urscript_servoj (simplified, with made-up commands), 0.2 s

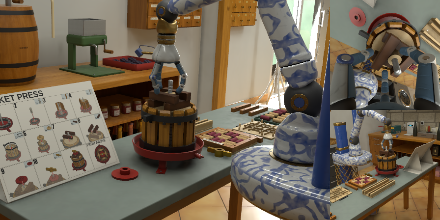R joints -5 20 -2 92 1 67 95, 522 28 261, 0 -1 -100, -4 -100 1, 70, tips 0 -38 146, 39 23 146, -40 23 146. Torso joints 520. Base. Camera -353 1210 572, 57 -78 -25, -80 -60 4
servoj([-0.0934, 0.3530, -0.0387, 1.6136, 0.0090, 1.1768, 1.6606])
rq_move(129)
set_thumb([0.000, -0.038, 0.146])
set_index([0.039, 0.023, 0.146])
set_middle([-0.040, 0.023, 0.146])
set_torso([0.520])
set_base([0.000, 0.000, 0.0000])

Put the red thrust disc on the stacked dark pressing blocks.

servoj([-0.1158, 0.3495, -0.0338, 1.5716, 0.0064, 1.2230, 1.6889])
rq_move(136)
set_index([0.037, 0.022, 0.146])
set_middle([-0.037, 0.022, 0.146])
set_base([0.000, 0.000, 0.0001])
